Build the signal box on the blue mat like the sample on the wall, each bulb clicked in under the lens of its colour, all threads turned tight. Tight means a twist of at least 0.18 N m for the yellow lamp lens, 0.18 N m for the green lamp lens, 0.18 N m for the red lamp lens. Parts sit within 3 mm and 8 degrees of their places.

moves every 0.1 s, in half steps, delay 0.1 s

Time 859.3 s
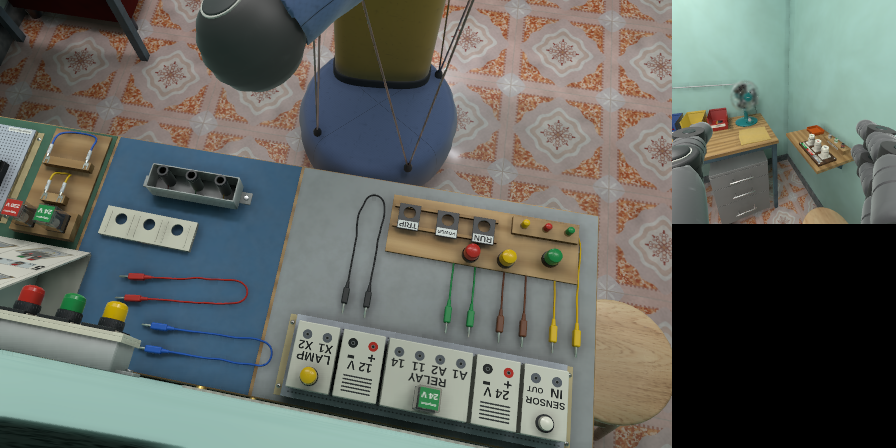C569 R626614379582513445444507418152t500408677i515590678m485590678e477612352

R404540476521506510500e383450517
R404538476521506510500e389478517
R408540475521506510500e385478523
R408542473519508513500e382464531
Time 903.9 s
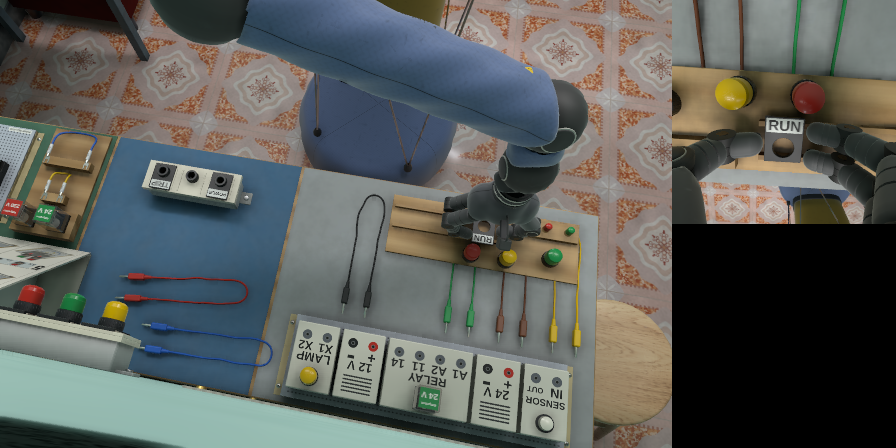C569 R566726333501600499402501519041t500467658i515531660m485531660e469596356

Rt500506501i500496501m500495500
Rt500506501
Rt500505500i500495500m500495500
Rt500503500i500495500m500495500
Rt500498499i500499500m500499500
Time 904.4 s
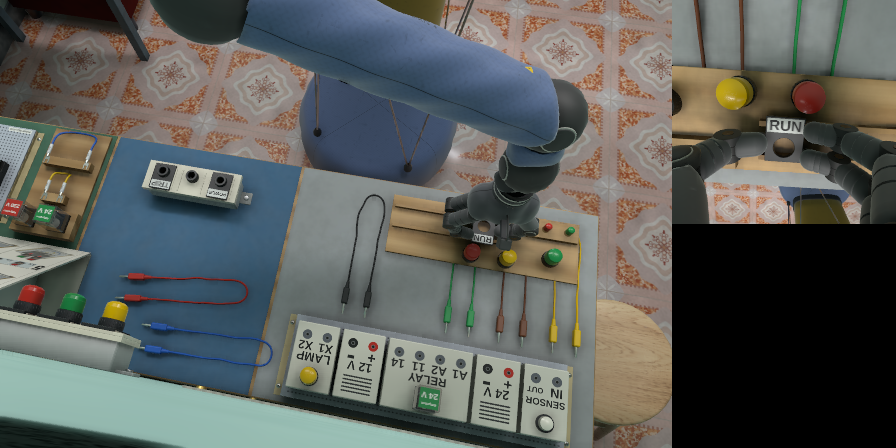C569 R566726333501600499402501519033t500472659i515528660m485527661e469596356

Rt500500498i500499499m500498499
Rt500502498i500499499
Rt500503499i500497499m500497499
R502494502
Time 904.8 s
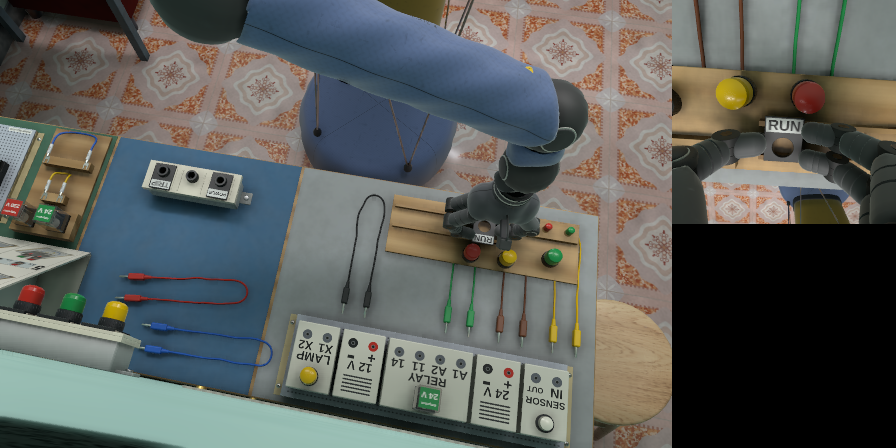C569 R566726333501600499402501519032t500471659i515526660m485526660e469596356

R502486504t500503499
R501472508
R497456512
R477446516494500498500
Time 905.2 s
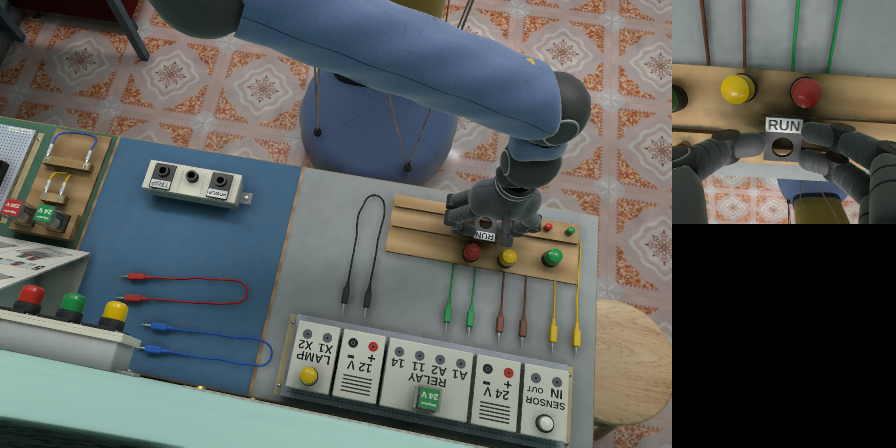C569 R566721334501600499402501519032t500471659i515526660m485525660e467593357

R443450519486500495500
R415454519479500492500
R401456520475500490500e376462536
R397458520477500492500e377464542
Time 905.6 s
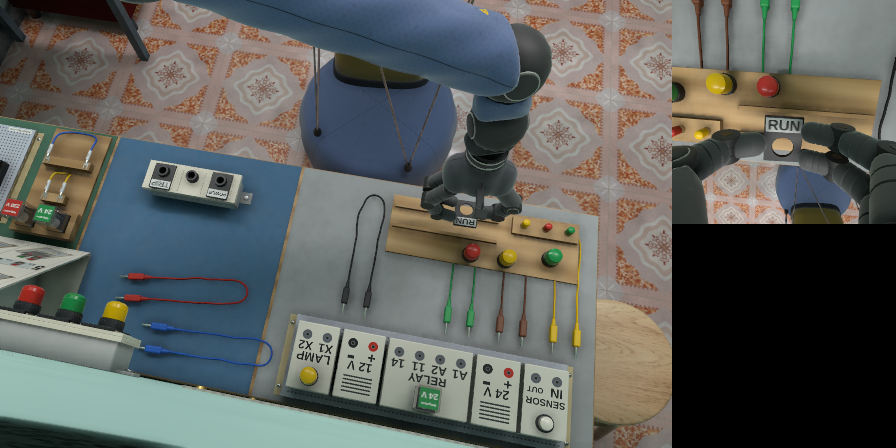C569 R553712337506599487402508519032t500471659i515526660m485525660e453586360

R399464520479500494500e381474544
R399470520484500497500e385482545
R397476520486500499500e392488549
R393482519490500501500e394492553
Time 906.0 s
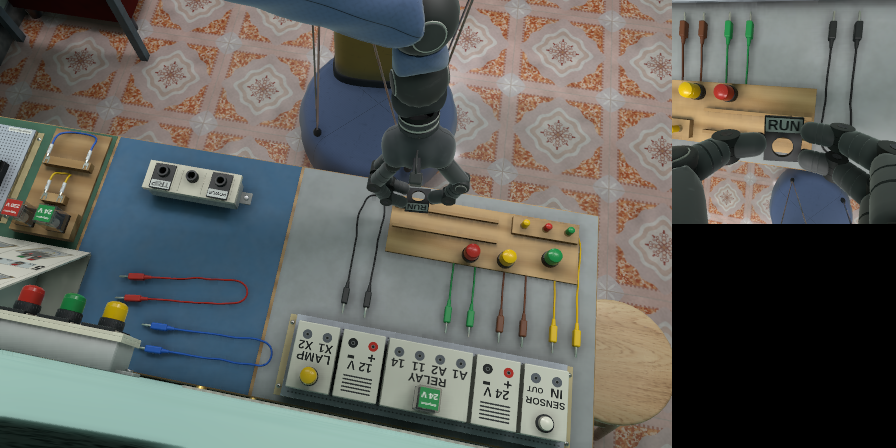C569 R530705341510596473403515517032t500471659i515526660m485525660e427579370

R393488519494500504500
R395492518496502506500
R395496518499502508500
R395500518501502508500e414506555
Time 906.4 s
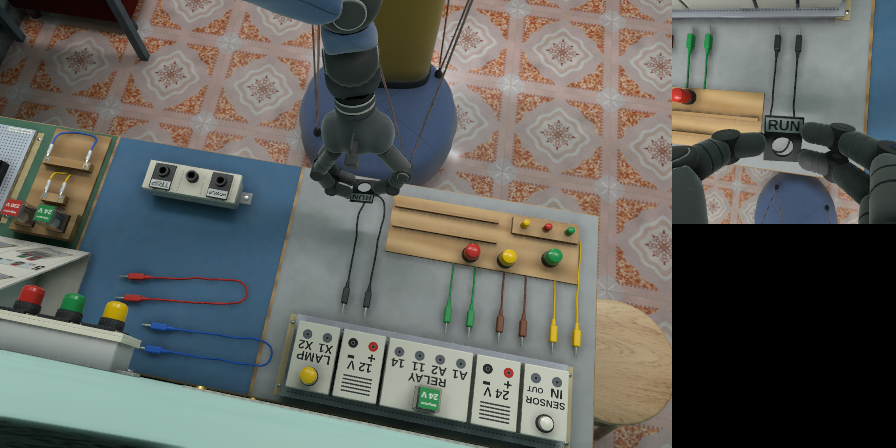C569 R504703345507594468402513517032t500471659i515526660m485525660e401579384

R395500516501502508500e414506559
R395498518503502508500e413512563
R393500519507500507500e411518569
R393506517510500505500e415524571
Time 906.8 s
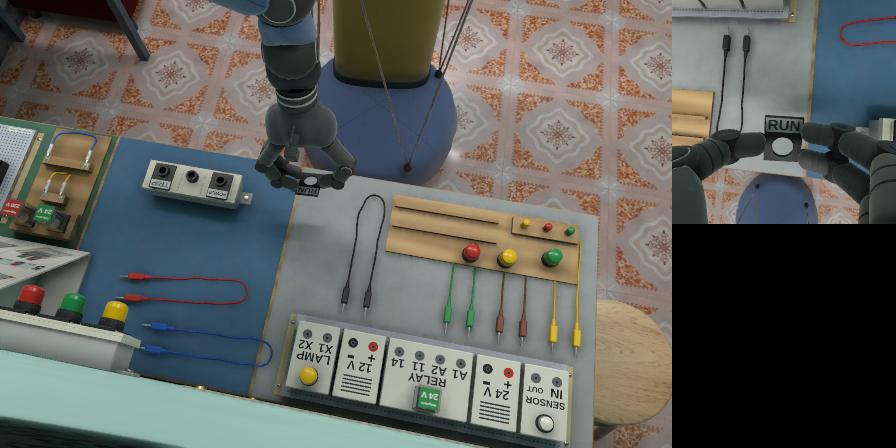C569 R484704348504595469402509517032t500471659i515526660m485525660e387580394

R395506514514502505500e419526571
R395508516518502505500e425528568
R397510516522500502500e433530566
R395512514524500502500e441530561
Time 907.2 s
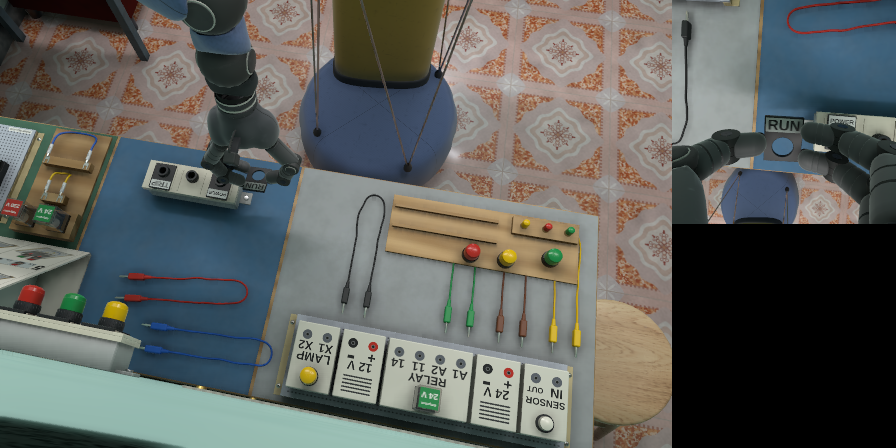C569 R460706351502598480402505518032t500471659i515526660m485525660e369585409

R395512514524502502500e452528554
R405514514520502502500e463524543
R419516513516500503500
R439518511510500503500
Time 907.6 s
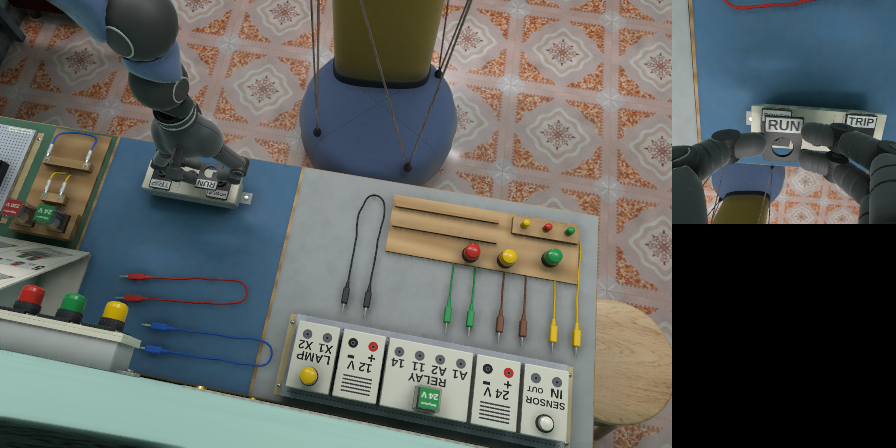C569 R437710354502600497402502519032t500471659i515526660m485525660e357591423

R454522508506500504500
R474516506
R490506503
R500498502
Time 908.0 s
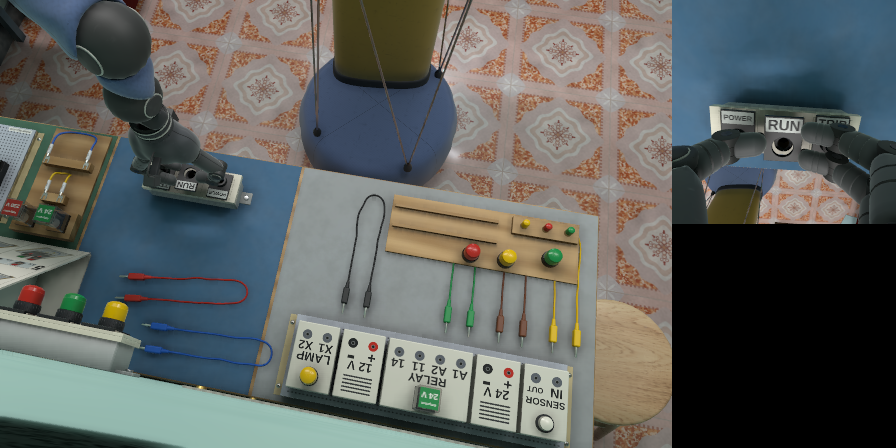C569 R430714355501600500402501519032t500471659i515526660m485525660e354595425

hold
hold
hold
R502502502
R502506504
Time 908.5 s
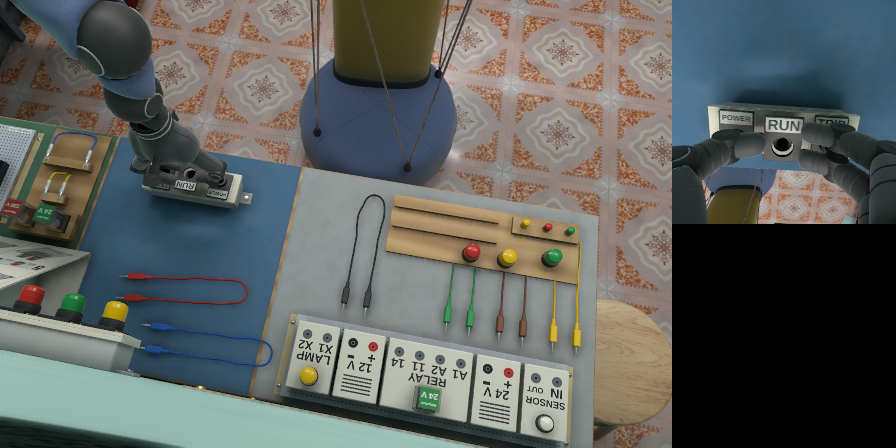C569 R430714355500600499402501519032t500471659i515526660m485525660e354594425

R502506504
hold
hold
R502496502
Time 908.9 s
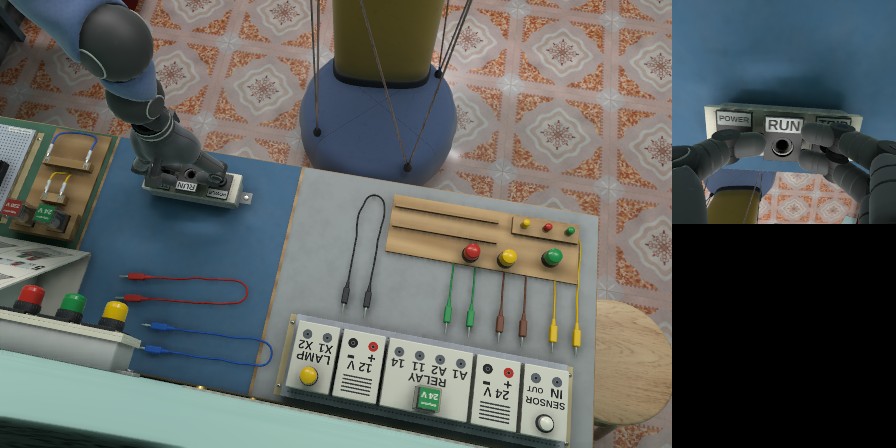C569 R430715356500600499402501519032t500471659i515526660m485525660e354595425

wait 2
R502498502500502500500
R502500502
R502504500
R502504500
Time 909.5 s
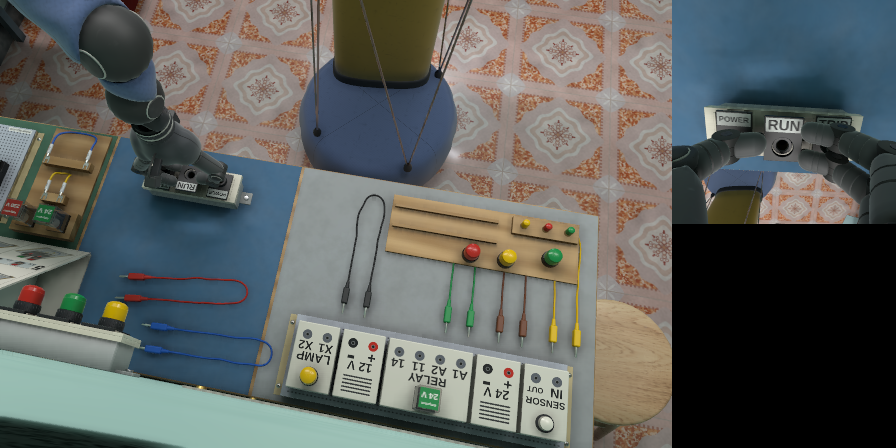C569 R430716356501600500402501520032t500471659i515526660m485525660e354596425

R502504502
R502504502
R502502502
R502502502
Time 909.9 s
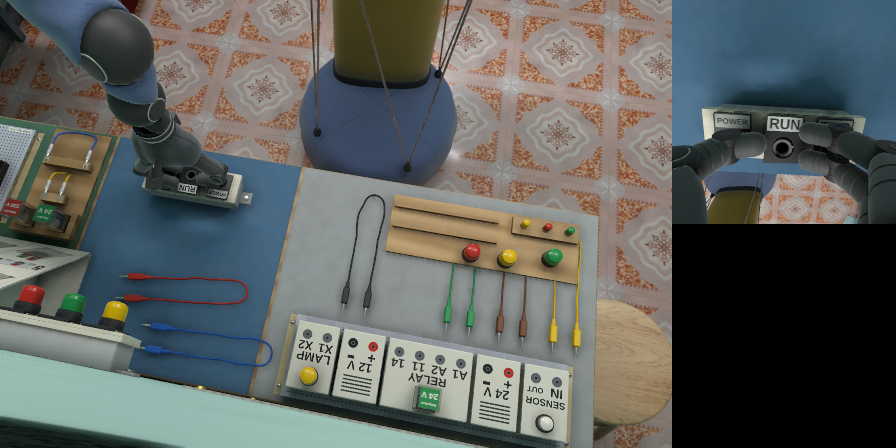C569 R430717356500600500402501520031t500471659i515523659m485526660e354596424

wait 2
R502496502
R502488502
R502484500e498494506
R504482500e498492506
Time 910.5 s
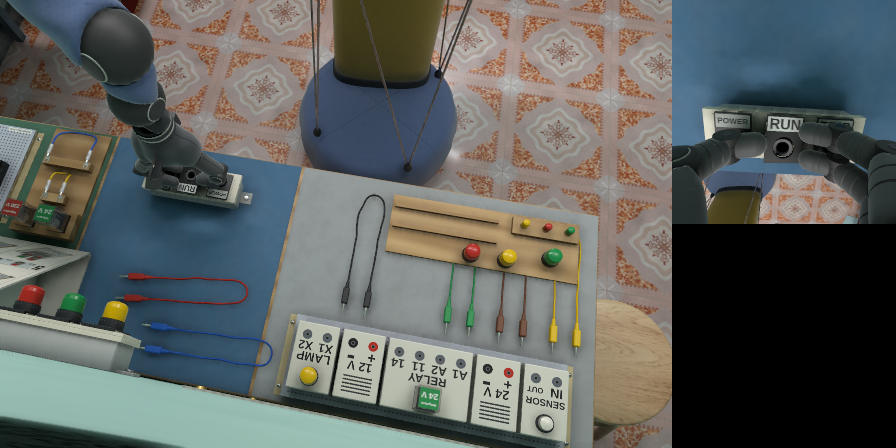C569 R430716356501600500402501520030t500472658i515523659m485526660e354595425

R504488502e498496504
R502494502
hold
hold
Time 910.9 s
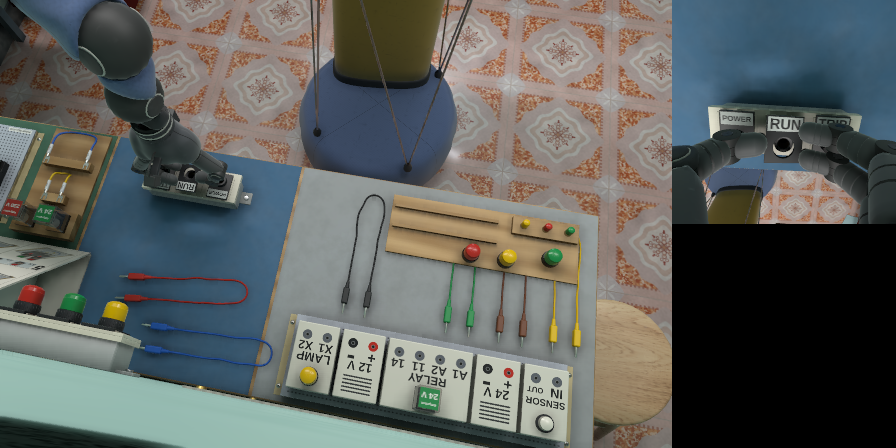C569 R430714355501600499402501520030t500472658i515523659m485526660e354594425

R502498502489498509500
R504498504477498518500
R506496506474498520500
R506498506475498518500
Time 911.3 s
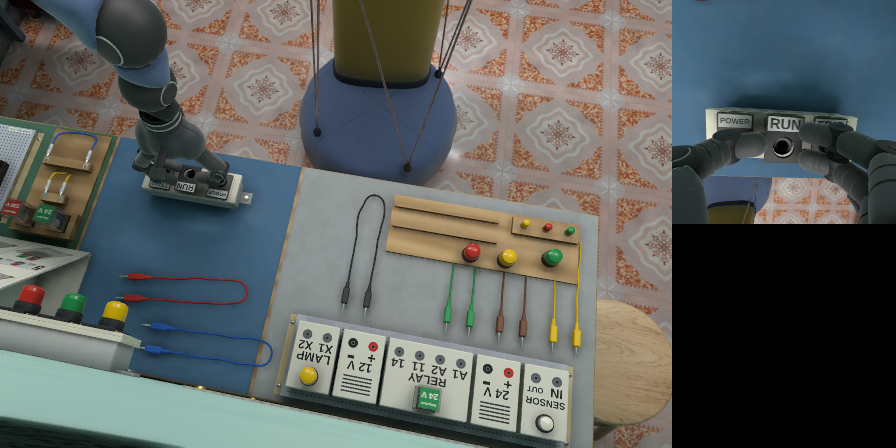C569 R430714355491599487402494519030t500472658i515523659m485526660e356593424

R504498504483498513500
hold
hold
hold
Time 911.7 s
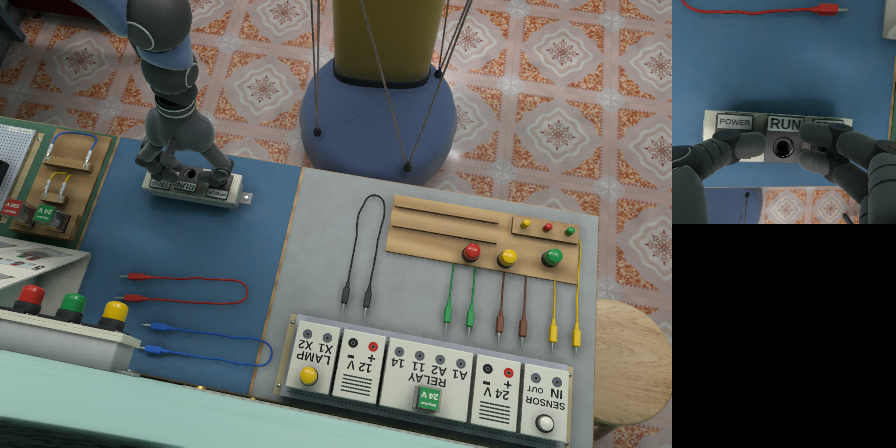C569 R430715355486597480402489519030t500472658i515523659m485526661e357592423

hold
R504496504
hold
R502496502
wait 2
R502500502
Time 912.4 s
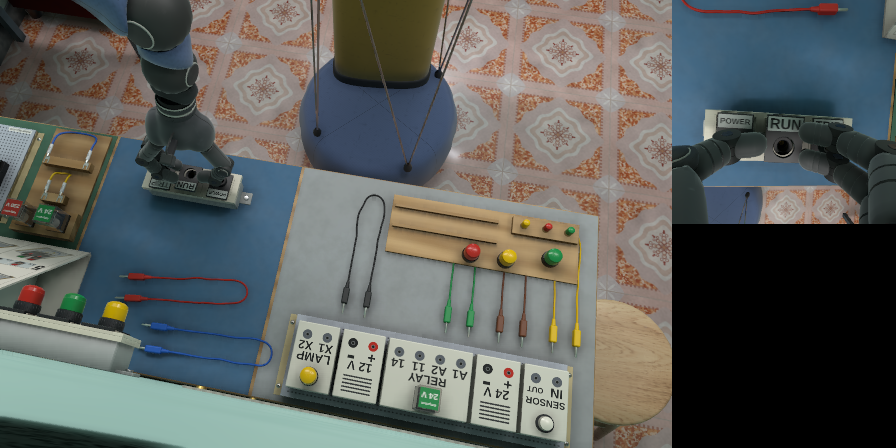C569 R430714356486597480402489519030t500472658i515523659m485526661e357592423

R502502502
R502504502
R502502502
R502502502
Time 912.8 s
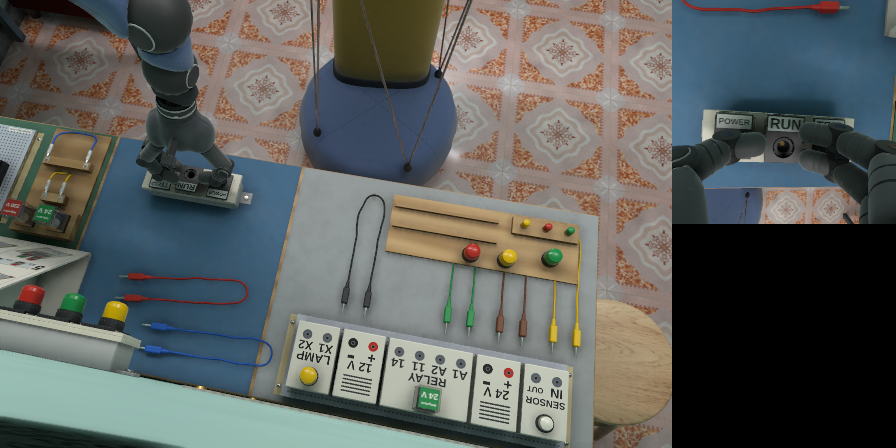C569 R430716356486597480402489519030t500472658i515523659m485526661e357592422

R502502502
R502502502
R502502502t500503499i500499500m500495498
hold
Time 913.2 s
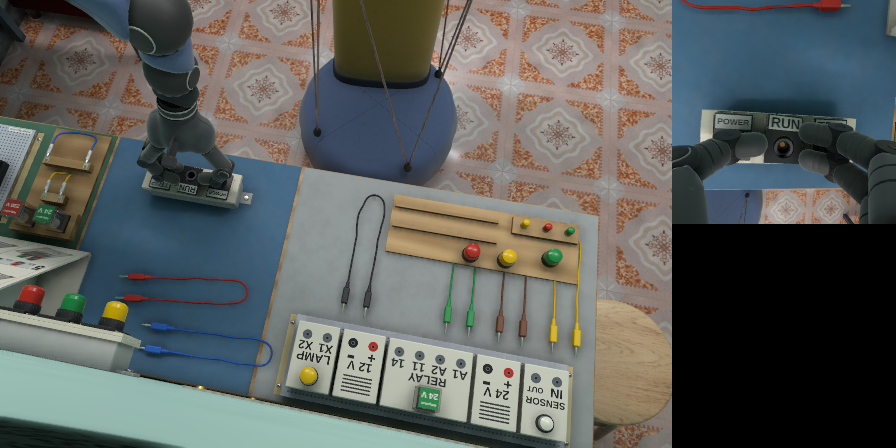C569 R430716356486597480402489519030t500472658i515523659m485526660e357593422

hold
hold
R500492504e497498508
R500486504e497494510
hold
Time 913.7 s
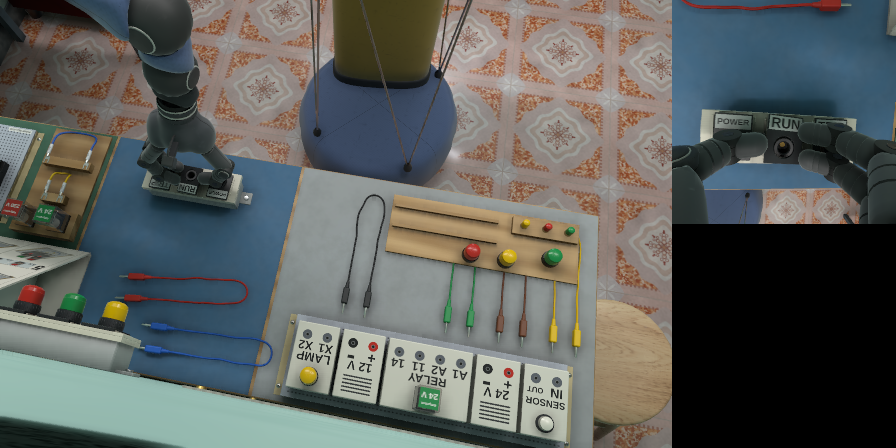C569 R430716356486597480402490519027t500473658i515523659m485524659e357592423

Rt500502500i500499500m500498500
hold
Rt500502501i500498501m500498501
Rt500504501i500496501m500497501
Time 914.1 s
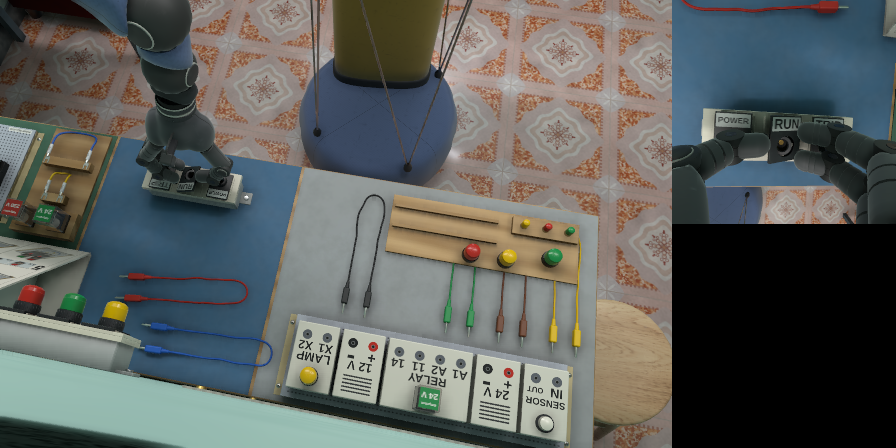C569 R430715356486597480402489519023t500475658i515522659m485521659e357592423

Rt500504501m500496501
Rt500499500i500495500m500496500
Rt500499500i500495500m500495500
Ri500495500m500495500
